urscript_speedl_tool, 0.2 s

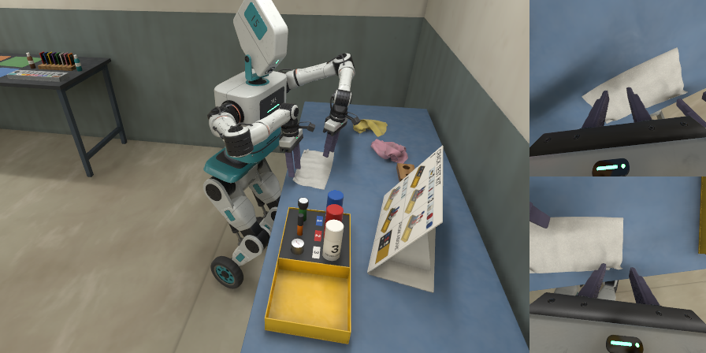R 112 825 1239, 12 99 -5, -45 1 -89, 55. L 270 810 1360, -11 99 8, -59 0 -81, 42. Base. Camera 888, -1 57 82, 100 1 0

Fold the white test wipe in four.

speedl(in_tool([0.012, -0.006, 0.017, 0.04, 0.04, -0.32]), a=5) # right
rq_move(145) # right
speedl(in_tool([0.067, 0.099, 0.009, -0.05, -0.03, -0.45]), a=5) # left
rq_move(170) # left
set_base([0.000, 0.000, 0.00])
